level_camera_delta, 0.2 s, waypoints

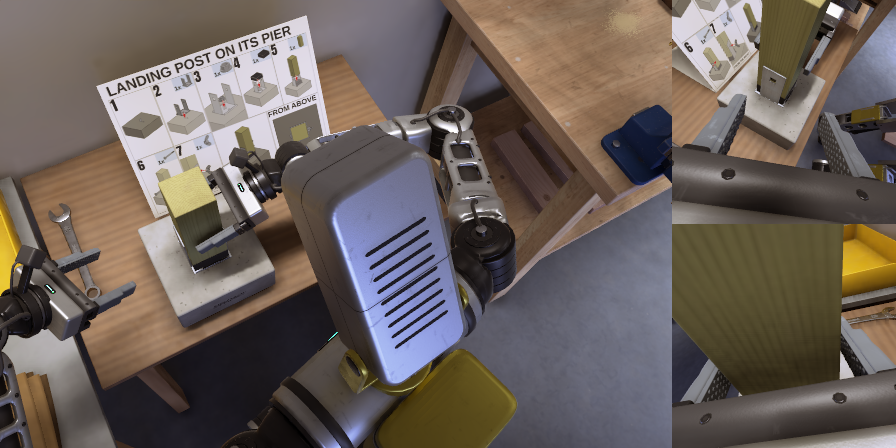R -178 955 449, -84 26 -48, -49 0 87, 88. L -279 873 325, 54 57 62, 76 0 -65, 71. Base. Camera 1914, 7 90 43, 100 -7 0

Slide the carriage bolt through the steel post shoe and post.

R511499507500500500500 L500500500 B500500500
